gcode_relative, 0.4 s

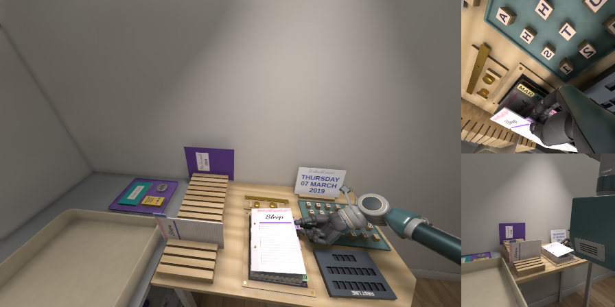R 454 -234 83, 10 99 -7, -6 -6 -100, 0, tips 15 40 124, 23 52 125, 8 53 125, -10 43 56, -22 41 51. Base. Camera 141 -5 581, 84 0 -55, 0 -100 0

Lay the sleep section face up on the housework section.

G91 G1 X0.1 Y1.3 Z-4.4 A-9.7 B1.2 C0.5 S0.0
